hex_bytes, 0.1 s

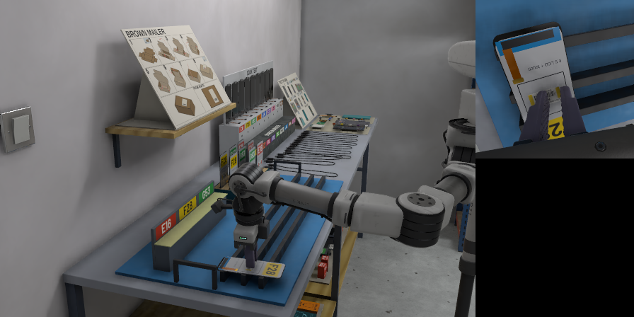R 28 577 1085, 5 98 20, 27 -21 94, 16. Camera 632, 0 28 96, 100 1 0

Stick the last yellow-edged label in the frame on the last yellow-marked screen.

802804802800800800DAB
